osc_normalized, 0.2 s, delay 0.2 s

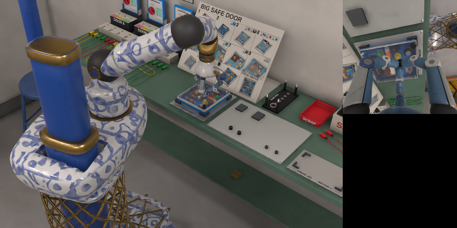R 354 -245 74, 0 -1 -100, -53 85 -1, 8, tips 0 -11 132, 11 6 133, -10 6 133. Base. Camera -971 -740 1061, 71 35 -61, 43 -90 -2

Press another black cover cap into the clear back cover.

[-0.017, 0.214, -0.042, 0.000, 0.000, 0.000, 1.00, 0.000, 0.000, 0.000, 0.000, 0.000, 0.000, 0.000, 0.000, 0.000, 0.000, 0.000, 0.000]
